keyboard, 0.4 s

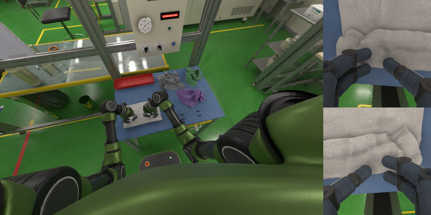R -76 762 332, 0 100 -2, 97 1 22, 14, tips 0 -16 145, 12 15 147, -12 15 147. L -225 761 297, 0 100 -3, 97 1 23, 15, tips 0 16 146, 12 -16 147, -12 -15 147. Base. Camera 1635, 0 88 47, 100 0 0

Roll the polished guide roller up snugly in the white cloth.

R> d4 f9 s15 L> d4 f9 s15 x1
